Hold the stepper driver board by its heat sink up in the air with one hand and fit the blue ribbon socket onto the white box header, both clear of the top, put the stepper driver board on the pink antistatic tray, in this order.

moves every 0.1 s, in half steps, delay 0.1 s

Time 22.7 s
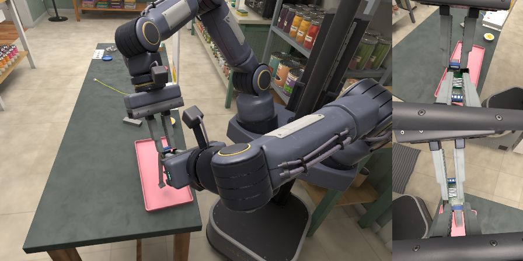C539 R488594347528586457415501447017e505533444 L492595344457558570585500552013e583560347

R503504500496500505500
R504504502487500517500
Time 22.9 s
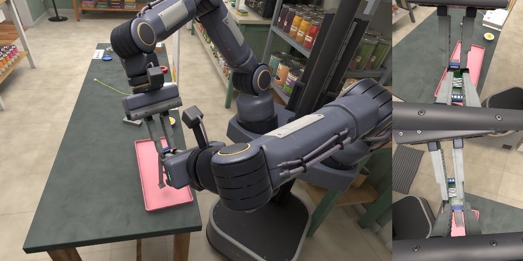C539 R488594347530585458415504447017e504534443 L492595344458558569585499552013e583560347

R504504502497500502500
R503506500509500486500
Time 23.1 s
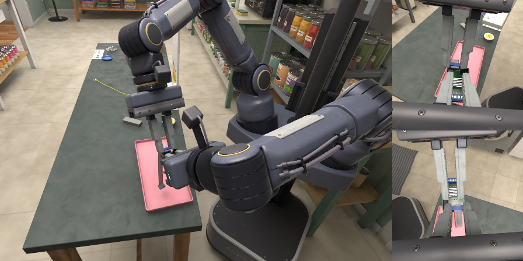C539 R488594348525585453415496447017e506533446 L492595344458558570585500552013e583560347

R502508499502500496500
R504506502491500514500
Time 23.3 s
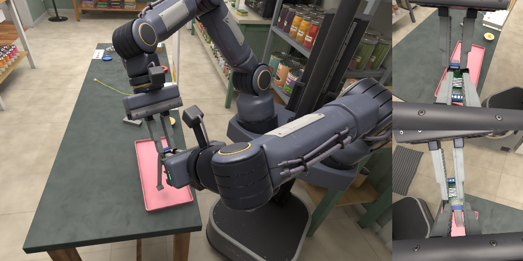C539 R488594347530585456415503447017e504534444 L492595344457558569585500553013e583560347

R505502504498500504500
R503504500509500486500
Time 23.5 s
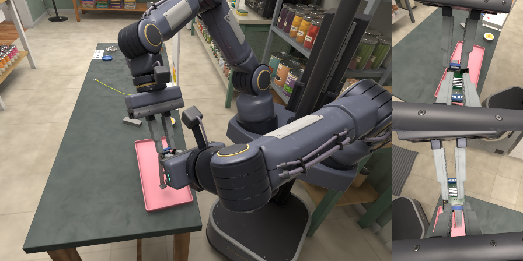C539 R488594348525584453415496447017e506533446 L492595344458558570585500552013e583560347

R502508499502500496500
R503508500491500514500e506494518
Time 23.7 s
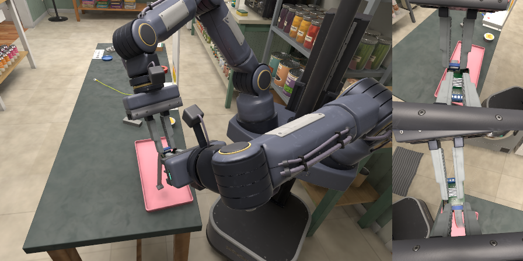C539 R488594347531584456415503447017e504534444 L492595344457558569585500553013e583560347

R505504504498500504500
R503504500509500486500
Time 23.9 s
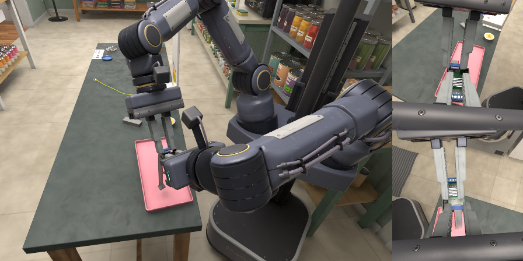C539 R488595348526584452415496447017e505533446 L492595344458558570585500552013e582560347

R502508499504500495500 L502496499
R503506500493500515500
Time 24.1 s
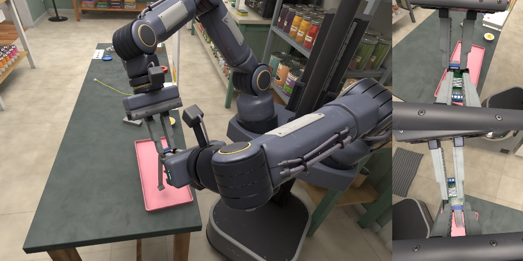C539 R488595347531584455415503447017e503535445 L492595344457558569585500553013e583560347

R505504504499500506500
R504504502509498486500
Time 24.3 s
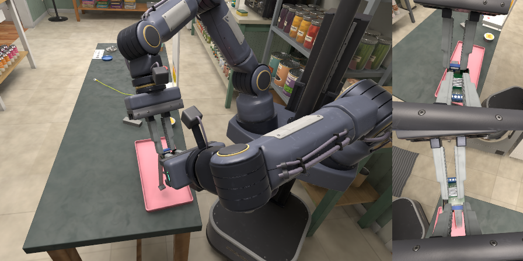C539 R488595348526584452415496447017e505533446 L492595344458558570585500552013e582560347

R502508499504500495500
R503508500493500515500
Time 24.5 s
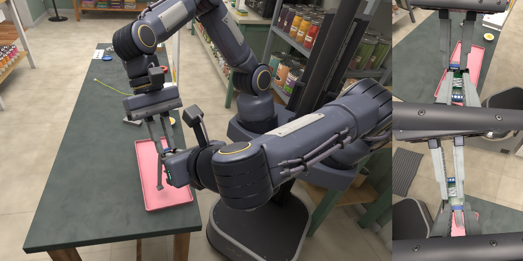C539 R488595347532584455416503446017e503535445 L492595344457558569585500553013e583560347

R505504504499500506500
R504502502509500486500
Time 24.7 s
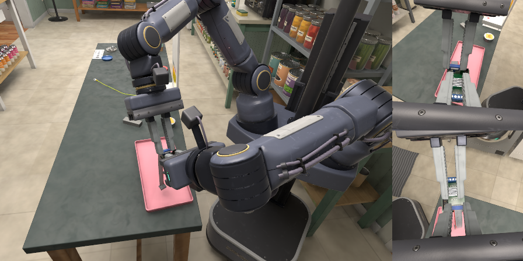C539 R488595348526584452415496447017e505533446 L492595344458558570585500552013e582560347

R502506499505500494500
R503504500494500512500
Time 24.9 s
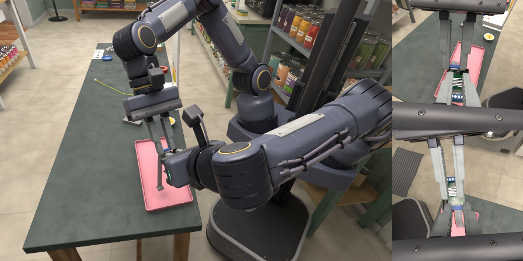C539 R488595347531584455415503447017e504535445 L492595344457558570585499553013e583560347

R505502504495500511500
R504500502502500499500
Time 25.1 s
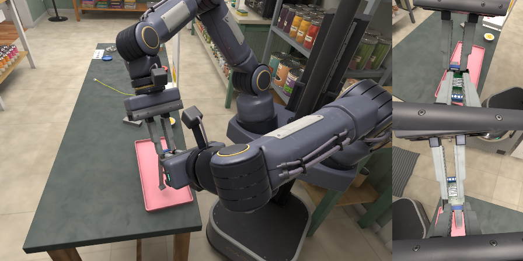C539 R488595348527584452415497447017e505534446 L492595344458558570585500552013e582560347

R502500499
R502496499
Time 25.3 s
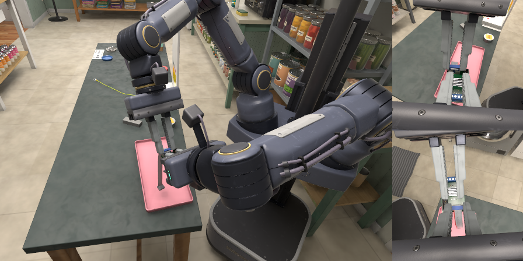C539 R488595347528584453415499447017e505534446 L492595344457558570585500552013e583560347

R504492502
R504490502
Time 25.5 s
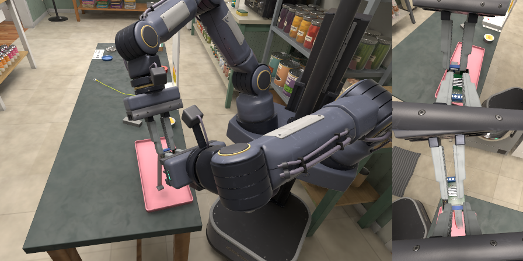C539 R488595347528584454415499447017e504534445 L492595344457557570585500552013e583560347

hold
hold
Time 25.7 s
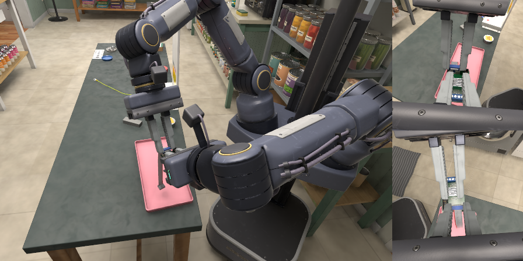C539 R488594348528584454415499447017e505534445 L492594344457557570585500552013e583560347

hold
R503498500
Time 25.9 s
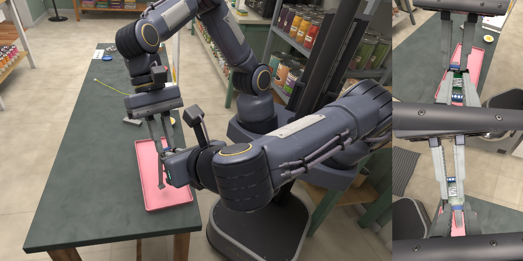C539 R488594348528584454415499447017e505534445 L492594344457557570585500552013e583560347

R503500500500500500514
hold
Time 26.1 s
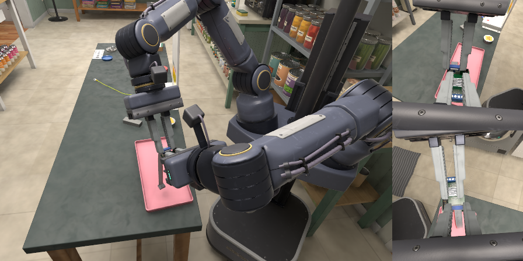C539 R488594347528584454415499447017e505534445 L492594344457557570585500552013e583560347

hold
hold
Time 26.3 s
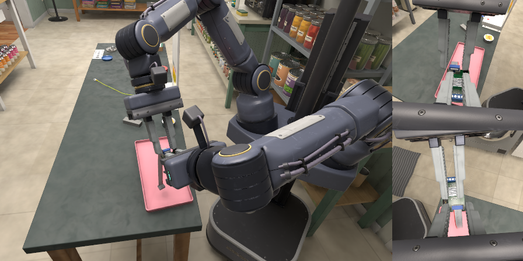C539 R488595347528584454415499447031e505534445 L492595344457557570585500552013e583560347

hold
R502492503
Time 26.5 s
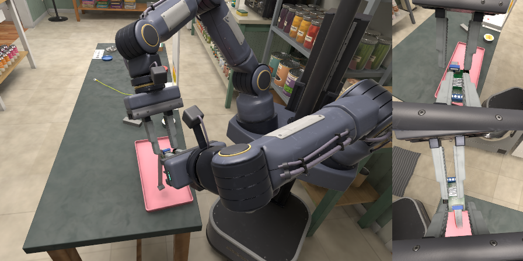C539 R488595347528584454415499447031e505534445 L492595344457557570585500552013e583560347

R500484507
R497466512
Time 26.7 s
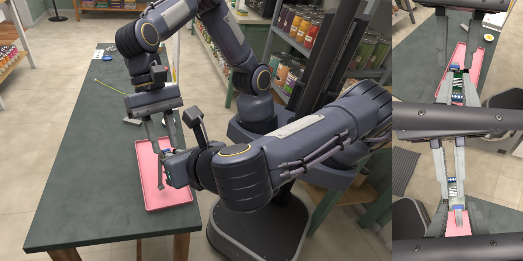C539 R488594348528584454415499447031e505533445 L492595344457557570585500552013e583560347

R492450516 L502498503
R489432523 L497498517501502502500
